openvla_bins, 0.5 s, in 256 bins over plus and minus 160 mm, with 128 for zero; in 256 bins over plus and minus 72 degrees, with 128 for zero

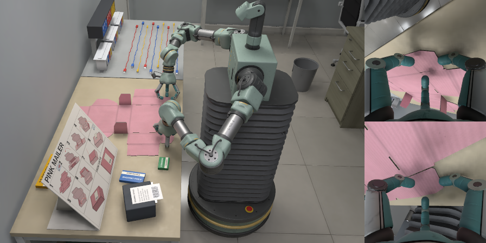R -84 -124 1857, -7 94 34, 83 -14 53, 51, tips 0 -31 133, 33 19 134, -27 16 133. L -73 75 1616, -9 51 86, 0 86 -51, 50, tips 0 36 134, 27 -16 132, -27 -16 132. Base. Camera 1105, 3 -77 -64

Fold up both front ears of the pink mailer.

130 114 105 118 125 130 66 128 128 128 124 125 126 128 128 128 129 102 119 137 127 132 82 128 126 128 128 128 128 128 128 128 128 128 128
